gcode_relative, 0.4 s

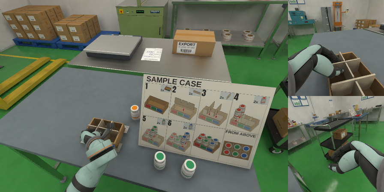R 535 -365 170, 76 31 -57, 38 -92 0, 14, tips 12 26 104, 18 53 106, 4 52 105. L 384 362 47, 67 20 -72, 19 -98 -9, 13, tips 13 -26 104, 18 -51 105, 5 -51 105. Base. Head 20 36. Camera 152 29 570, 66 28 -69, 34 -94 -5

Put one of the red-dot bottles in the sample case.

T1 G91 G1 X0.0 Y0.0 Z0.0 A0.0 B0.0 C0.0 S14.3
T2 G91 G1 X-2.9 Y-1.7 Z19.8 A0.1 B-0.2 C-1.3 S22.0
T2 M100 (thumb) -0.4 4.9 1.0
T2 M100 (index) -0.6 -5.3 0.0
T2 M100 (middle) -1.6 -6.6 0.5
